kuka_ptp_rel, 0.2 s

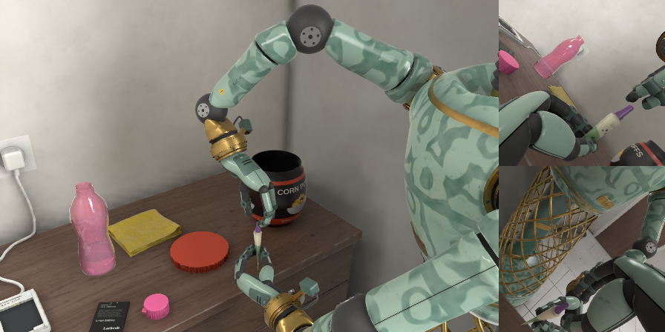R joints 123 -1 -7 81 -147 77 25, 359 -142 151, -3 2 -100, -68 74 4, 27, tips 13 19 104, 18 59 105, 4 59 105. L joints 50 -2 49 54 -85 61 81, 358 -142 71, -10 -98 18, -99 11 4, 3, tips 12 -31 105, 18 -47 105, 3 -47 105. Torso joints 542. Camera 363 538 599, 1 -89 -46, -100 -1 0

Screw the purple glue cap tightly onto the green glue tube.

R: PTP_REL {A1 0.26, A2 4.65, A3 5.88, A4 0.00, A5 -6.74, A6 -2.47, A7 4.56}
R: GRIP(24.6)
R: SET_thumb({thumb_x 0.0, thumb_y 1.2, thumb_z -0.4})
R: SET_index({index_x 0.0, index_y -3.2, index_z 0.0})
R: SET_middle({middle_x 0.0, middle_y -2.6, middle_z -0.1})
L: PTP_REL {A1 -0.05, A2 -0.03, A3 -0.03, A4 -0.13, A5 -0.04, A6 0.03, A7 0.09}
L: GRIP(0.0)
